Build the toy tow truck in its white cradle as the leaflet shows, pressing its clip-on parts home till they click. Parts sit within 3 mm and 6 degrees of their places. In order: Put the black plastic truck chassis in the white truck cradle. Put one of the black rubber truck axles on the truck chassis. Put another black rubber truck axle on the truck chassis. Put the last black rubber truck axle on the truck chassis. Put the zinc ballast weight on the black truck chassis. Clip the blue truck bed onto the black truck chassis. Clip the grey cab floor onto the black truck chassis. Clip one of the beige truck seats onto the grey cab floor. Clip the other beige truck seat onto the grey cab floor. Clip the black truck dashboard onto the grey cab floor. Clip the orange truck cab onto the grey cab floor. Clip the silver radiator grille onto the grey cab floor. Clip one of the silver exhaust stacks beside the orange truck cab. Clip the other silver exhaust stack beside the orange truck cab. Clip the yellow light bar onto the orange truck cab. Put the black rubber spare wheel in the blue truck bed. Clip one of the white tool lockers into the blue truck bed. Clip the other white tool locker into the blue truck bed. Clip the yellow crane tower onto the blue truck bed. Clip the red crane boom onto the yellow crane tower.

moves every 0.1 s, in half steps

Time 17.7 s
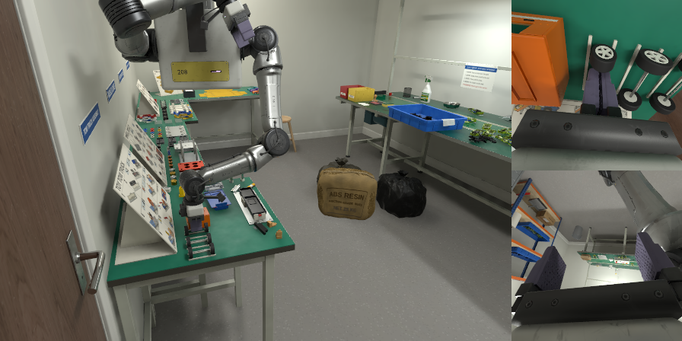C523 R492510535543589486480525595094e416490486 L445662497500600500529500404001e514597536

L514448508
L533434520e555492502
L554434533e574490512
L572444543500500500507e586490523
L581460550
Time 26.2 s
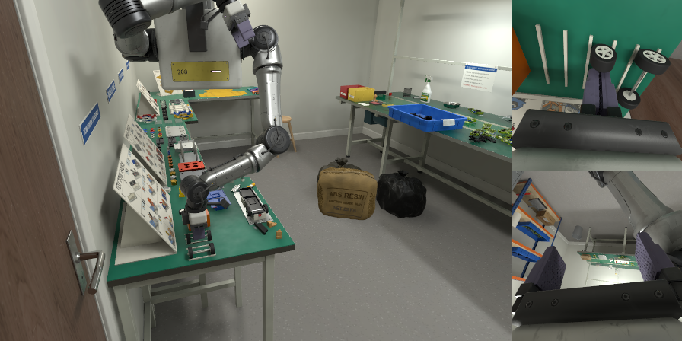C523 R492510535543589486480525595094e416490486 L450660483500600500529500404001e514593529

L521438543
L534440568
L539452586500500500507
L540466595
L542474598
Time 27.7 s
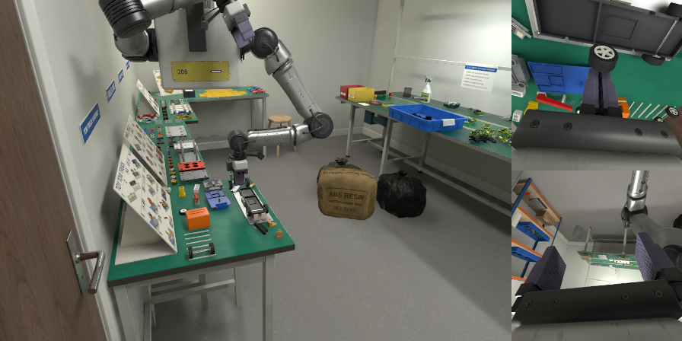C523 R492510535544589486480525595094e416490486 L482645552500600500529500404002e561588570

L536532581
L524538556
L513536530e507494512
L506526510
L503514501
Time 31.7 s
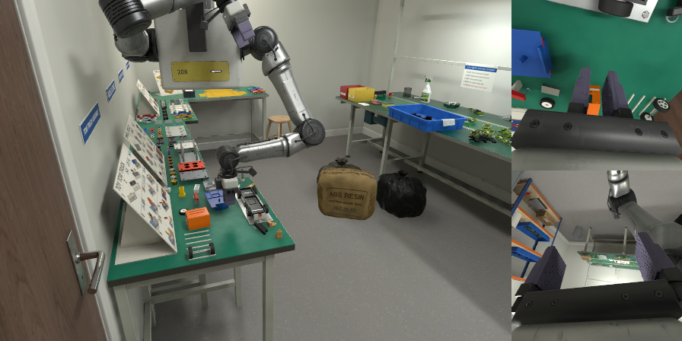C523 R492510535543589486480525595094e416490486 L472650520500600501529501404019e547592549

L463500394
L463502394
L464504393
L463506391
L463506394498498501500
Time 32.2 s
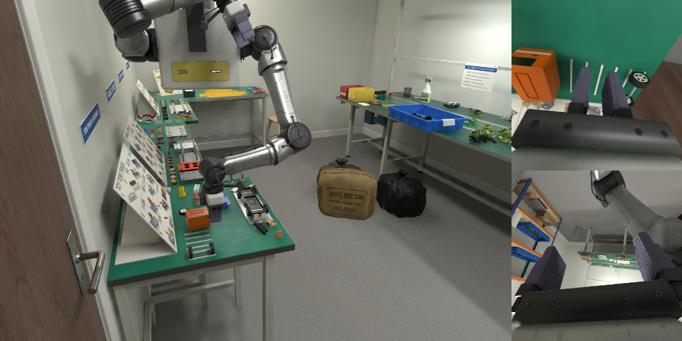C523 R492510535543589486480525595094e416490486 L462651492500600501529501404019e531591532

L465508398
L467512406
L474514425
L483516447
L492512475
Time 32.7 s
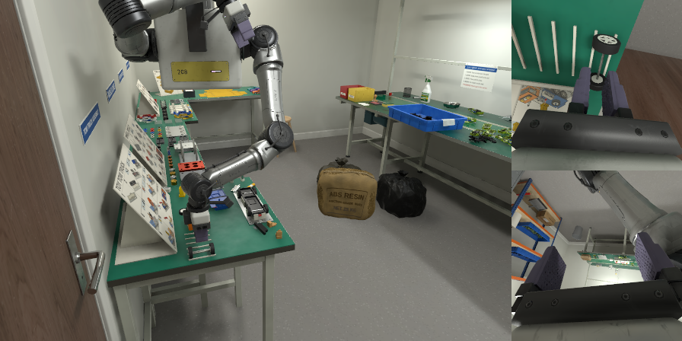C523 R492510535543589486480525595094e416490486 L454654470499600501529501404019e514587521

hold
L500500500
hold
L500502500
L501516502499500498500
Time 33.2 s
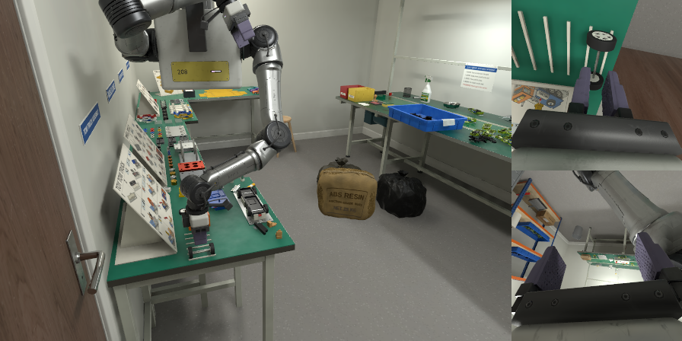C523 R492510535543589486480525595094e416490486 L454655469499600500530501404019e513587520

L501530502
L499540503499502498500
L500542500
L500532500
L500518500
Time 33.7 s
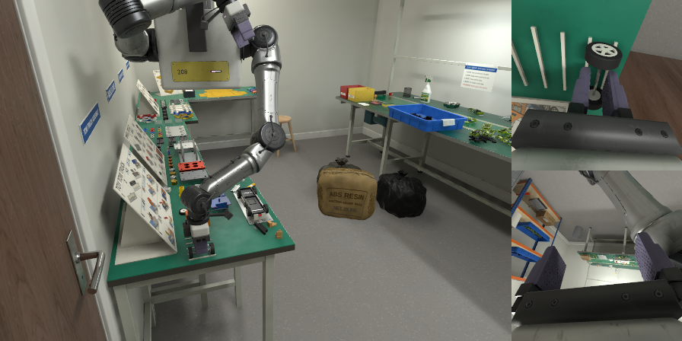C523 R492510535543589486480525595094e416490486 L454664469501600500529500404019e509588521

hold
hold
hold
L500500500500500500497
hold
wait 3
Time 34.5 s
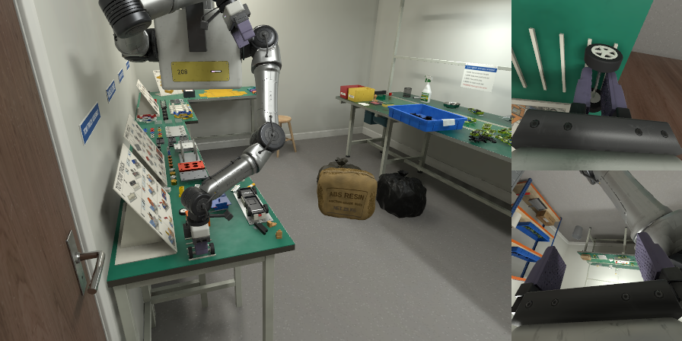C523 R492510535543589486480525595094e416490486 L454665469501600500529500404016e508588521

L500500500500500500497
hold
L500500500500500500497
hold
L500500500500500500497
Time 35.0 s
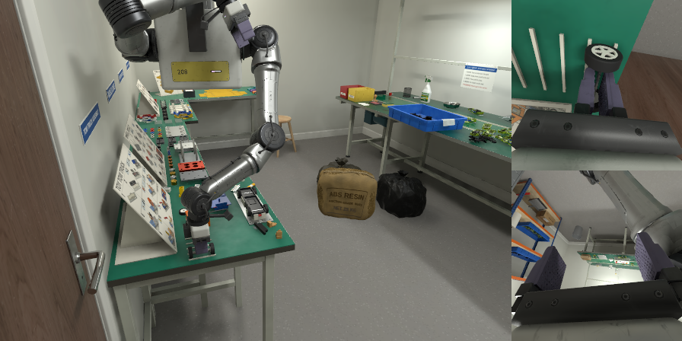C523 R492510535543589486480525595094e416490486 L454665469501600500529500404010e508588521

hold
L500500500500500500497
hold
hold
L500496500
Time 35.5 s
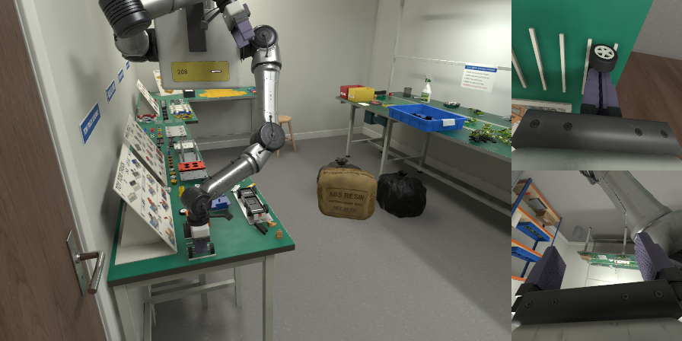C523 R492510535543589486480525595094e416490486 L454665469501600500529500404001e508588521

L500492500
L501480502500500500507
L504464502
L514452520
L528446546
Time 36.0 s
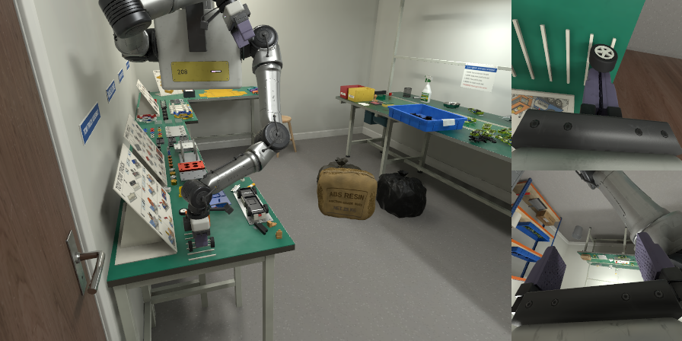C523 R492510535543589486480525595094e416490486 L455658470501600499529499404002e514588522

L543454572500500500507
L551464586e591508544
L552474592
L555482593
L555488596
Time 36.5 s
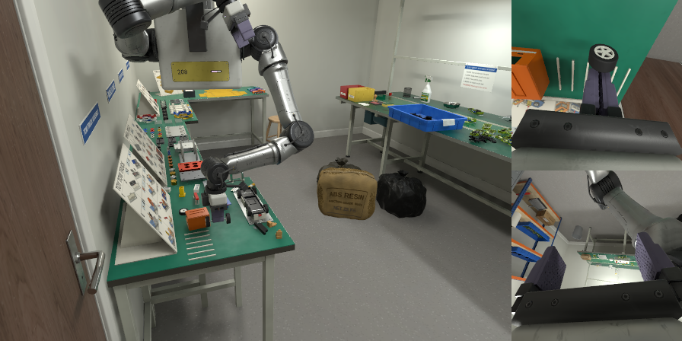C523 R492510535544589486480525595094e416490486 L467648491500600499529499404002e537590533

L557492596
L555494596
L553496594
L554500591
L555504593
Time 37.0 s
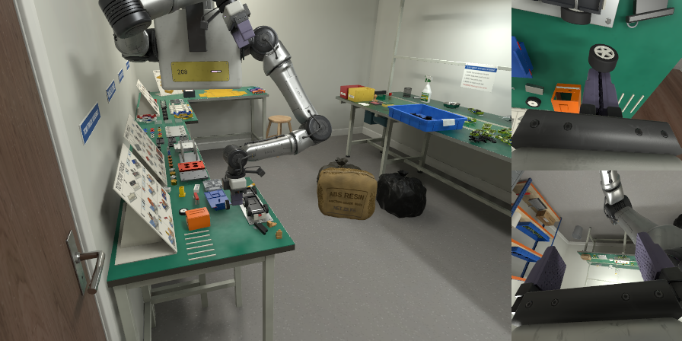C523 R492510535544589486480525595094e416490486 L482646516500600499529499404002e555588550

L555510593
L554516591
L546522577
L534526557
L519526533
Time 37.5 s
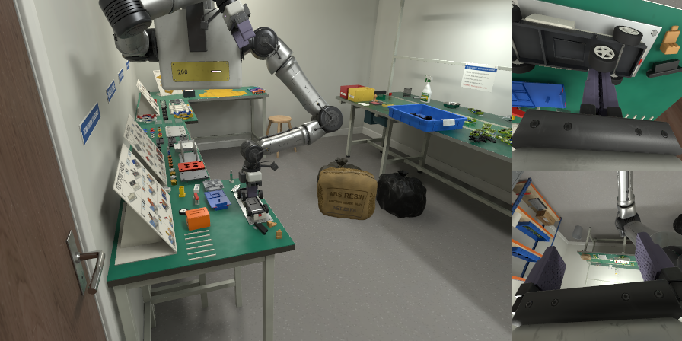C523 R492510535544589486480525595094e416490486 L495651537501600499529499404002e568582565

L508522514
L501514502
hold
L500500500
hold
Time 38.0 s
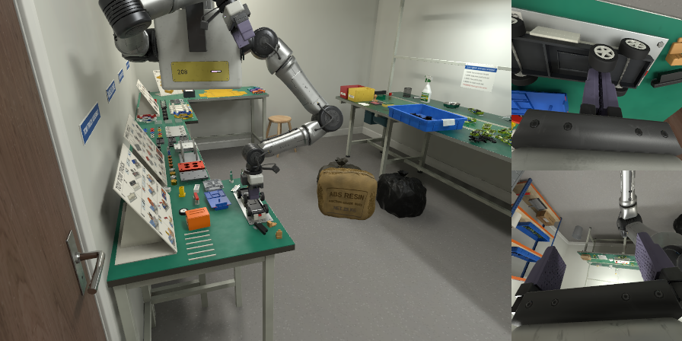C523 R492510535543589486480525595094e416490486 L496654539501600499529499404002e568582566

hold
L500508500
L502516499502498499500
L500524500
L500526500
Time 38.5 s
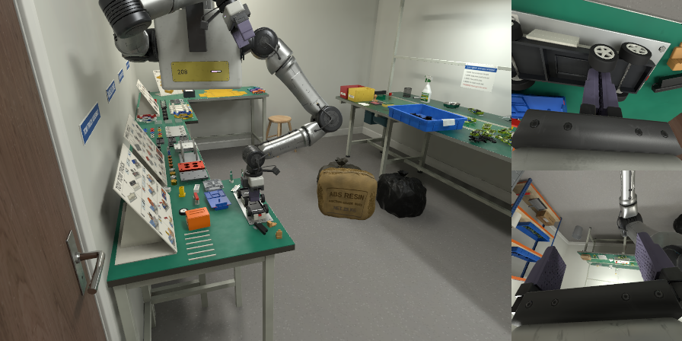C523 R492510535543589486480525595094e416490486 L496656539501600500529500404002e567583567

L500522500
L500516500
L500510500
L500508500
hold
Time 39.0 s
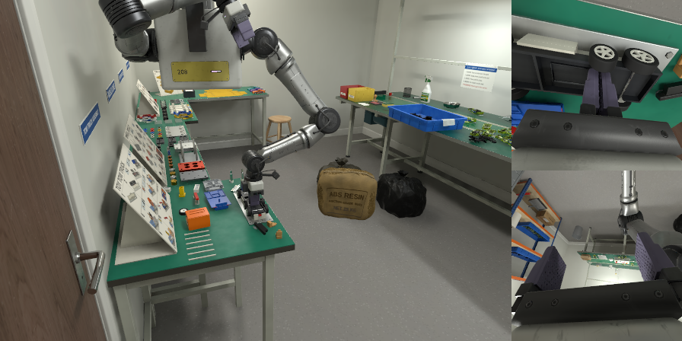C523 R492510535543589486480525595094e416490486 L496661539501600500530500404002e566584567

hold
hold
L500500500500500500511
hold
hold
hold
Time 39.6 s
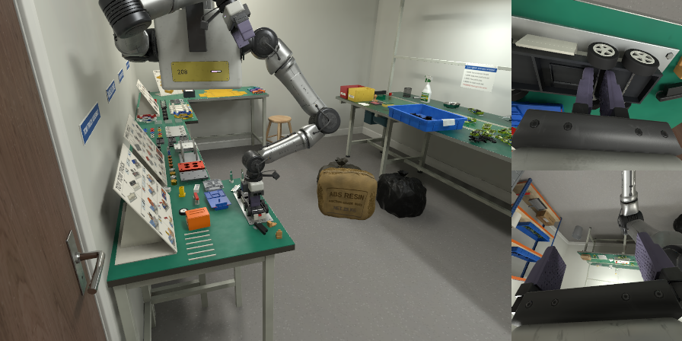C523 R492510535543589486480525595094e416490486 L496661539501600500529500404013e566585567

hold
hold
L500496500
L500490500
L497476499500504500500
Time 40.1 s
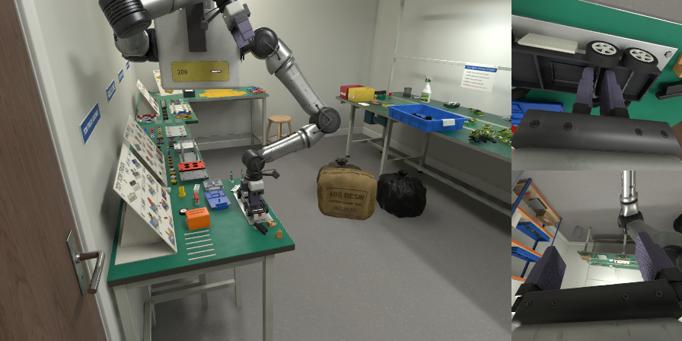C523 R492510535543589486480525595094e416490486 L496660539501600500529500404013e566584567

L491460501501508502500
L469452500501528502527
L438452497500556500500e474512448
L410464493500580500500
L398478493500590500500
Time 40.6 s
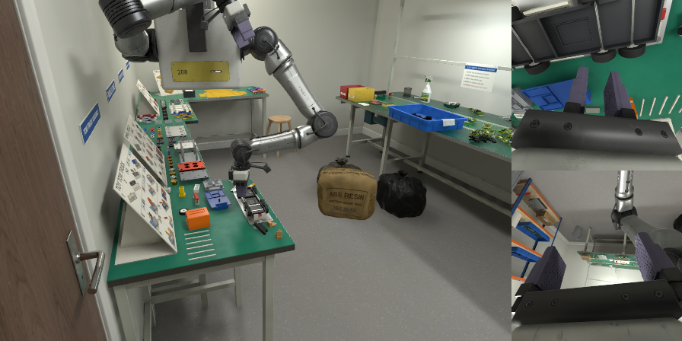C523 R492510535543589486480525595094e416490486 L482649538500600500484500401029e561586557

L397490496500592500500
L397498496501592502500
L398504493503592501500
L398512493502594499500
L399518495500592500500
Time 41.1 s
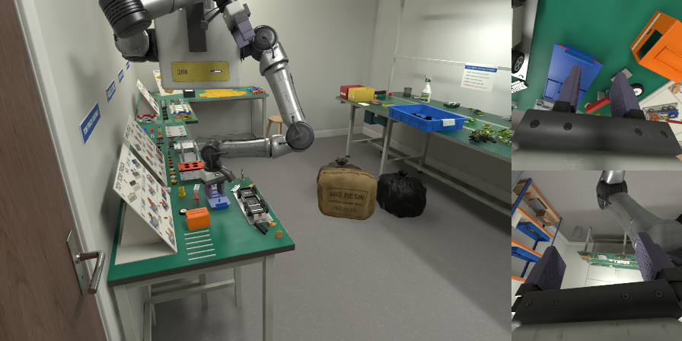C523 R492510535543589486480525595094e416490486 L455650537501600500415501447040e538591537

L402526495501588502500
L421530496501572502500
L447534497501548502500
L474528499500524500500
L494514501500510500500
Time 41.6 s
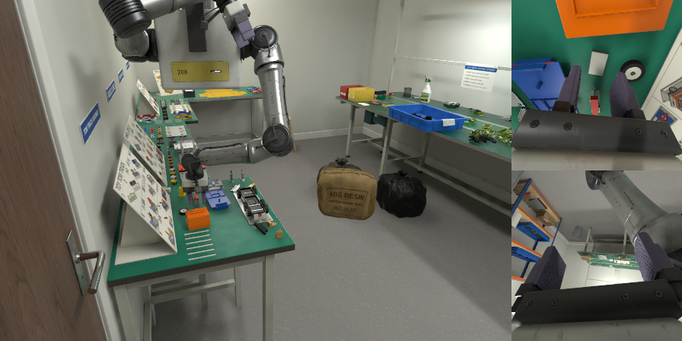C523 R492510535543589486480525595094e416490486 L440658536501600501400501491040e518591527

L498502501
hold
hold
L500514500498496501500
L500530500
L501540502499496503500
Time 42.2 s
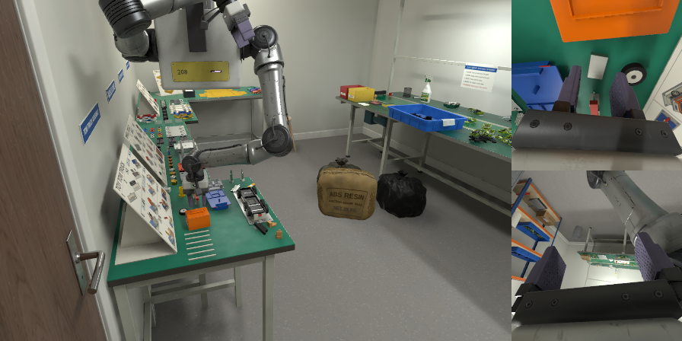C523 R492510535543589486480525595094e416490486 L440661536500600500400500490040e518592528

L500540500
L502532499500500500500
L500518500
L499508498
hold
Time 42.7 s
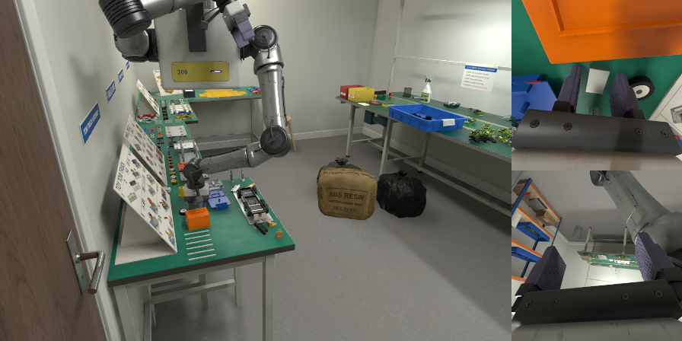C523 R492510535543589486480525595094e416490486 L440668536500600500401500490040e516593530

L500500500
L500500500500500500460
hold
L500500500
hold
hold
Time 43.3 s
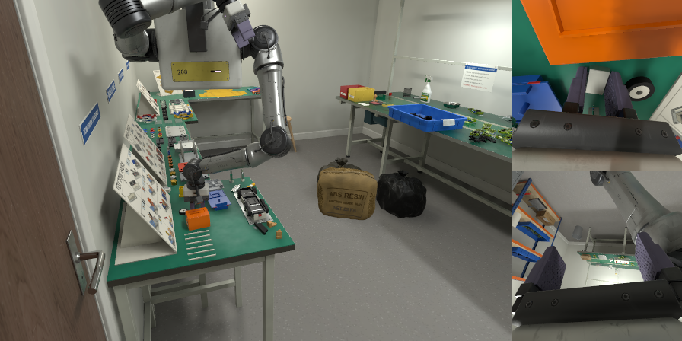C523 R492510535543589486480525595094e416490486 L440668536500600500401500490024e516593530

hold
hold
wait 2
L500494500
L501486502
L504472500
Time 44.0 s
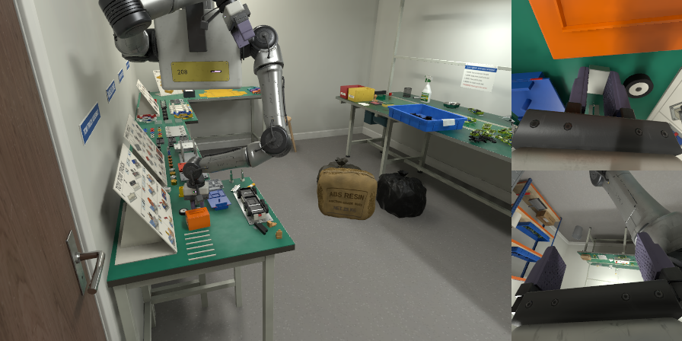C523 R492510535543589486480525595094e416490486 L440666536500600500401500490023e517593530

L513460502500498500500
L536448506500496500500
L561444513500494500500
L584452515500492500500
L595464518500490500500
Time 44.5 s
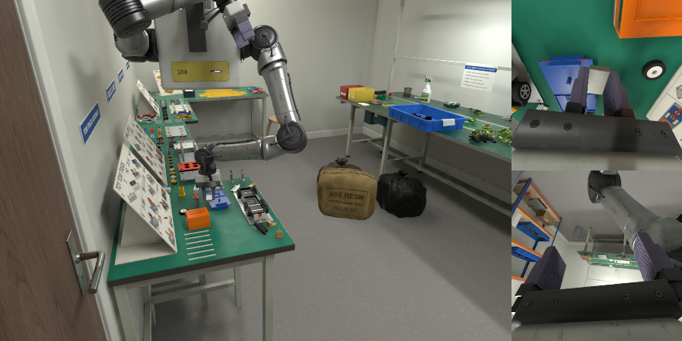C523 R492510535544589486480525595094e416490486 L454653539499600500401499485023e531589529

L598478521502488499500
L602486523502488499500
L604492522500490500500
L603500520500490500500
L600510520500490500500
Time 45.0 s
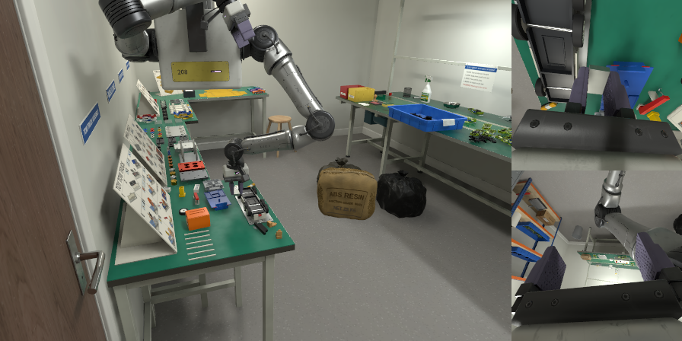C523 R492510535544589486480525595094e416490486 L478650543499600500403499476023e556581537

L593520519500490500500
L569530515499492498500
L542536508
L515530502500498500500
L504520500
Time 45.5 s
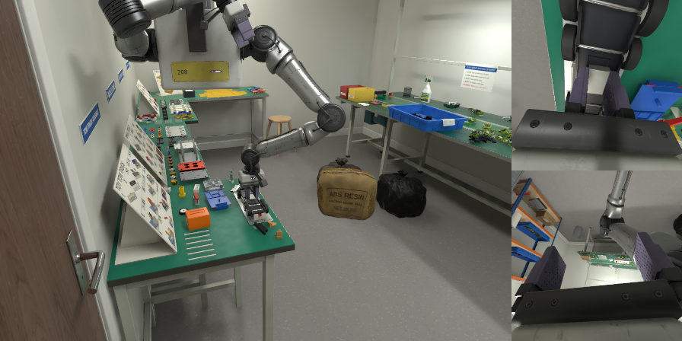C523 R492510535543589486480525595094e416490486 L493658546500600500405500470023e567576544

hold
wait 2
L500500500
hold
L500504500500502500500
L501506502
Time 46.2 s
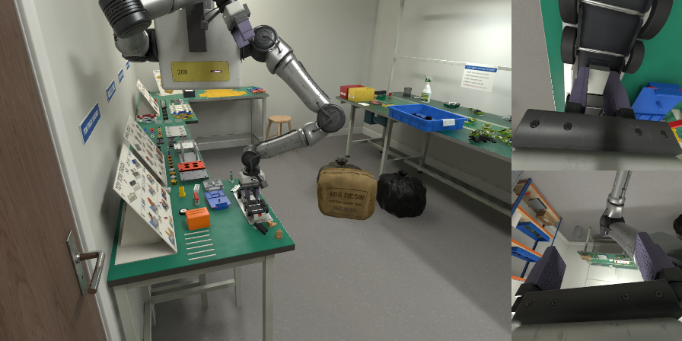C523 R492510535543589486480525595094e416490486 L493659546500600500404500470023e567576544

L501508502499502498500
L498510501
L498510501
L500506500
hold
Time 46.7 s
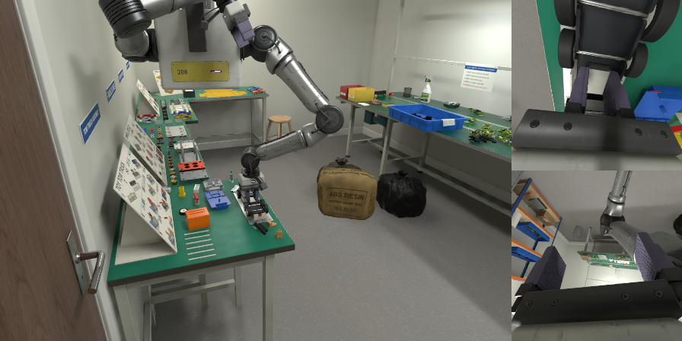C523 R492510535543589486480525595094e416490486 L493661547500600499404500471023e566577545

hold
L500502500500500500510
L500502500500500500504
L500500500
L500492500
L500482500
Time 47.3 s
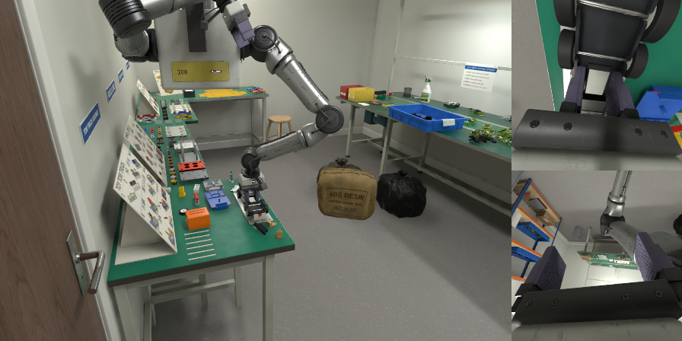C523 R492510535543589486480525595094e416490486 L493661547500600499404500471030e566577545

L494464501
L483452503500498500540
L450456514500496500540
L418468523500494500540
L395484530501494502540
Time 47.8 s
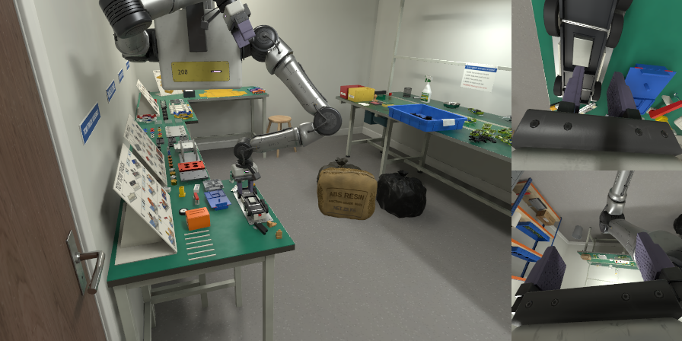C523 R492510535544589486480525595094e416490486 L487652549500600499405500470033e561580543

L393498531500494500540
L399512530500494500540e403556497
L405518528500494500538e409548500
L429522521500496500500
L453524514501496502500
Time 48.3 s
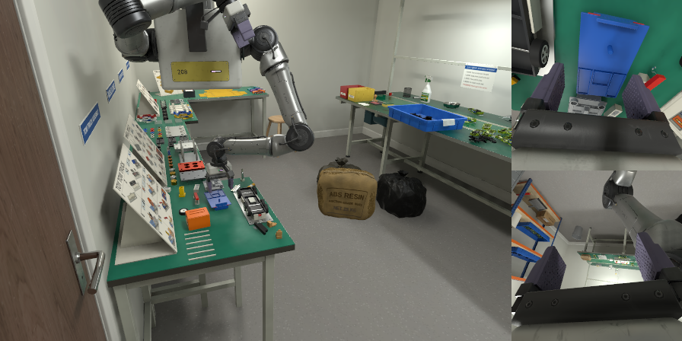C523 R492510535543589486480525595094e416490486 L459654557500600499407500464082e539594543

L478516506
hold
hold
hold
L503516501
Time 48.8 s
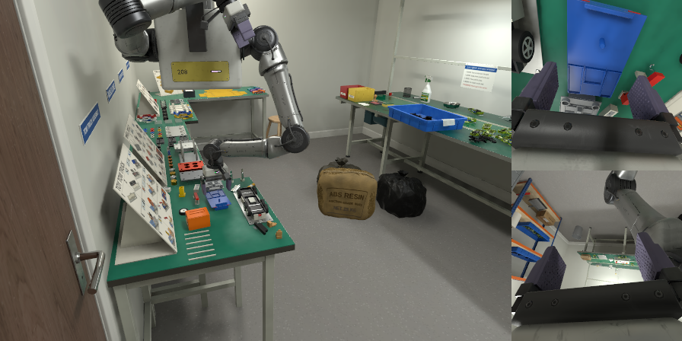C523 R492510535543589486480525595094e416490486 L456656558499600500407499463093e536595544

L503530501500502500500
L501540502
L498542501
L500532500
L500518500
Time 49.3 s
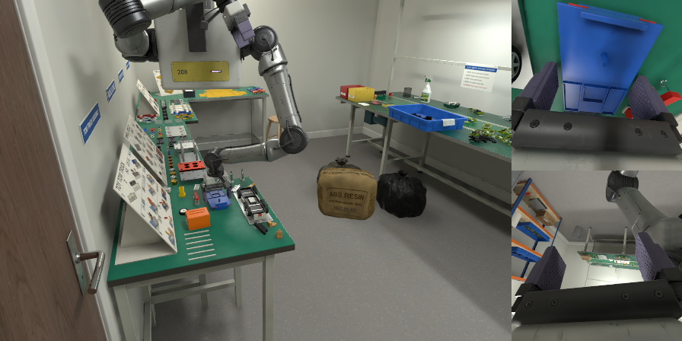C523 R492510535543589486480525595094e416490486 L456665558500600500407500464093e534596545

L500508500
hold
hold
L502500499499500498460
L502500499499500498460
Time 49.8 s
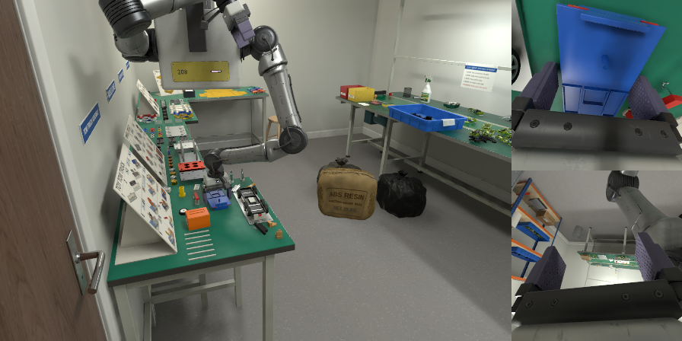C523 R492510535543589486480525595094e416490486 L457666558500600500407500464093e534597546

L500500500500500500460
hold
L500500500500500500460
L500500500500500500490
L500498500500500500490
L500494500500500500490
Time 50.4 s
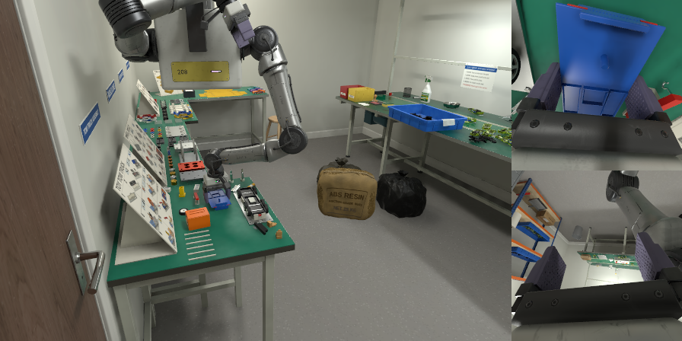C523 R492510535543589486480525595094e416490486 L457666558500600500407500464083e534597546

L500486500
L503472498
L509456495
L527438486
L549430478500502500500
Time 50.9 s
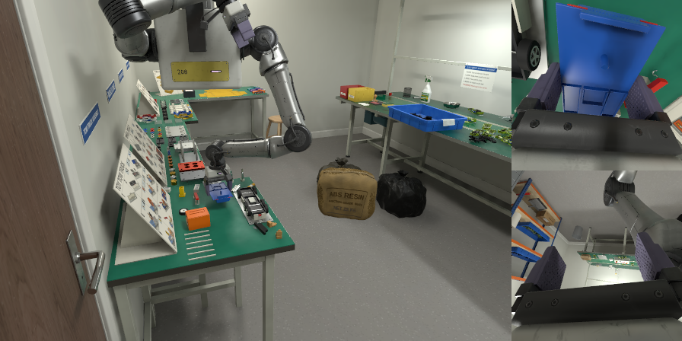C523 R492510535543589486480525595094e416490486 L459656557500600500407500464083e538594544

L573438466500504500500
L586452461502506499500
L592468455502506499500
L593482454500506500500
L596496454499506498500
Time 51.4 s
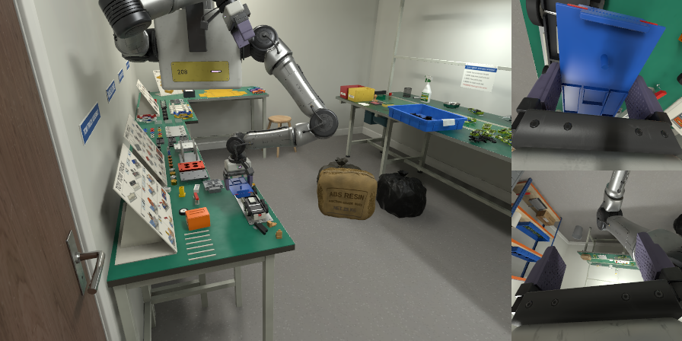C523 R492510535544589486480525595094e416490486 L483645545500600500405500469083e560580540

L591510457
L569524468500502500500
L543532479500502500500
L520528490
L507518496
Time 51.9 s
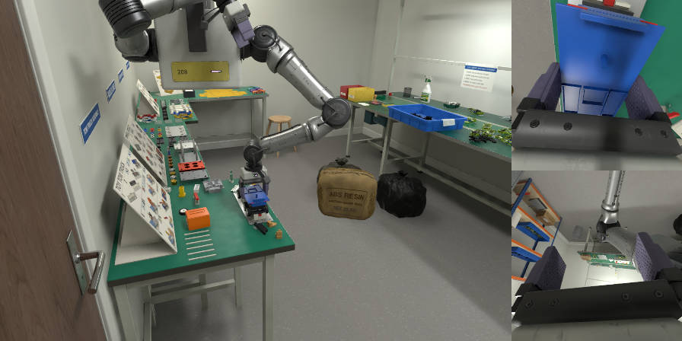C523 R492510535543589486480525595094e416490486 L496651539500600500404500471083e570571541

hold
hold
hold
L498510501498502501500
L499518503
L499524503
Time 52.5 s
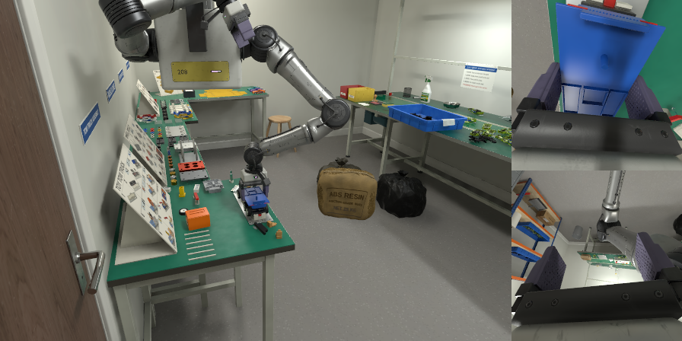C523 R492510535543589486480525595094e416490486 L496654539500600499404500472083e570572542

L498522501
L500520500
L500516500
L501514502
L500512500
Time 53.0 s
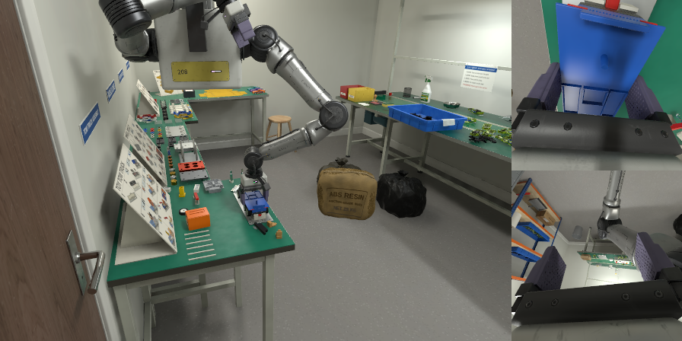C523 R492510535543589486480525595094e416490486 L496658539500600499404500472083e568574542

L500516500
L500520500
hold
hold
L500510500
L498502501498500501510
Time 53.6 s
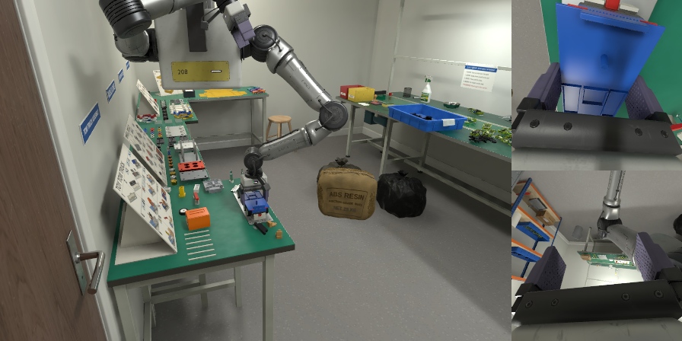C523 R492510535543589486480525595094e416490486 L496658539500600499404500472083e568574542

L498500501
hold
hold
L502498499
L502492499
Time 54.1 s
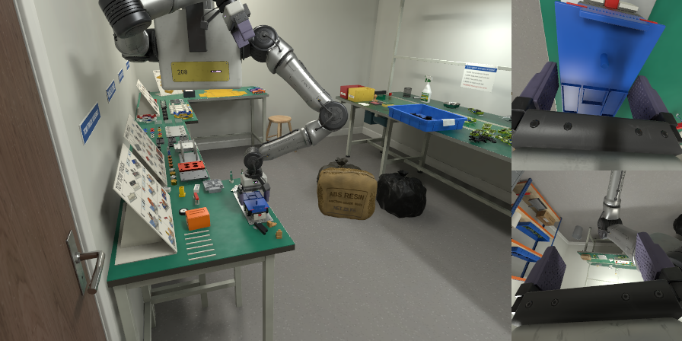C523 R492510535543589486480525595094e416490486 L496658539499600499404499472093e568574543

L500484500
L497470502
L489458509
L468460533
L446472558
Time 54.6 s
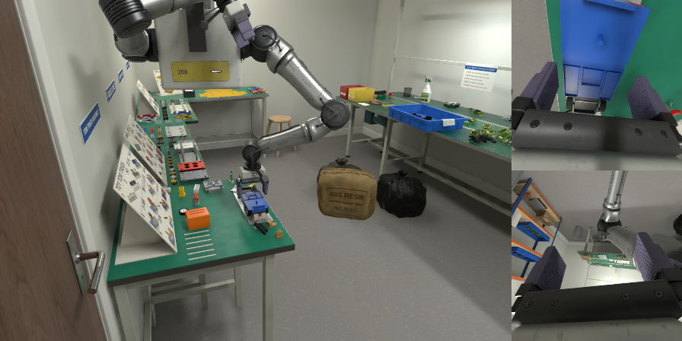C523 R492510535544589486480525595094e416490486 L493650542500600499404499472093e569573543

L429484572
L426492574502500499500e440556508
L427498573e434556511
L427502576
L428506578
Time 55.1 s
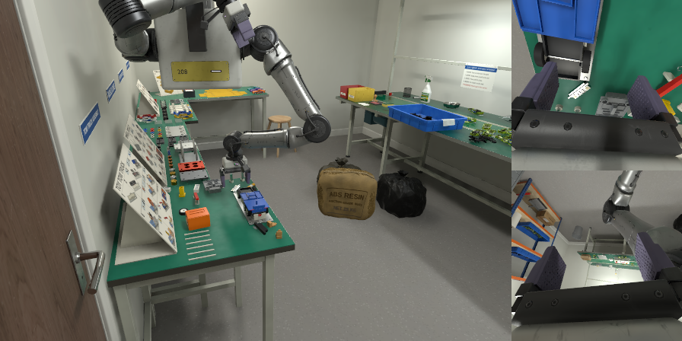C523 R492510535543589486480525595094e416490486 L475648561500600499404500472093e554587546

L427508576
L427510573
L428512575
L431516571
L438520565
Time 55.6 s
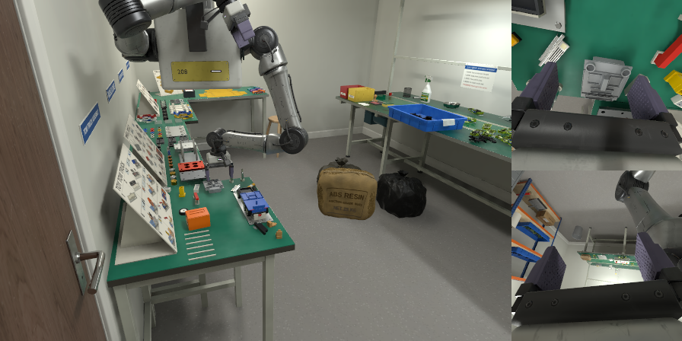C523 R492510535543589486480525595094e416490486 L456651581500600499404500472093e534600556

L452522549
L468522533
L486514515
L496506505501498502500
hold
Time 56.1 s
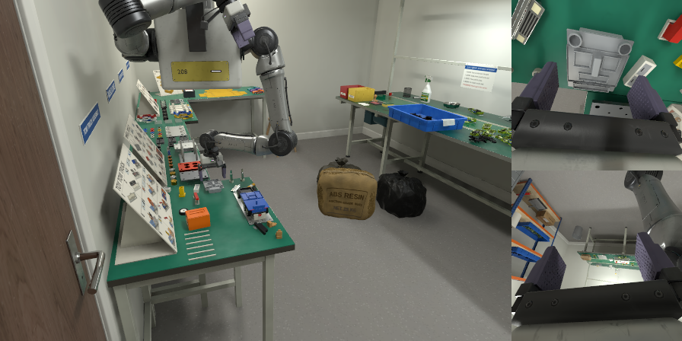C523 R492510535543589486480525595094e416490486 L448655589500600500404500471093e525603562

L502500499500500500500
L499502498
L501514497
L503528498
L504540500502500499500
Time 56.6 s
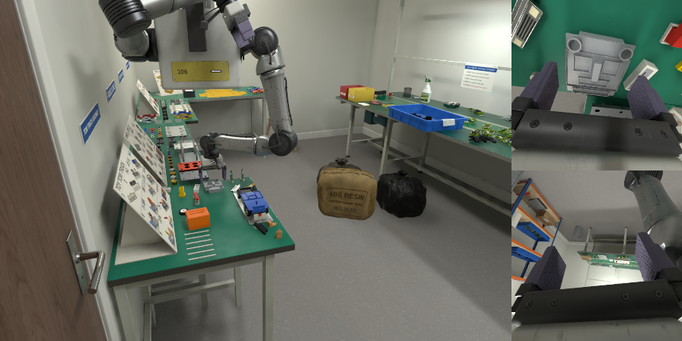C523 R492510535543589486480525595094e416490486 L449658588500600499404500471093e526603562

L500542500
L499532498
L500520500
hold
hold
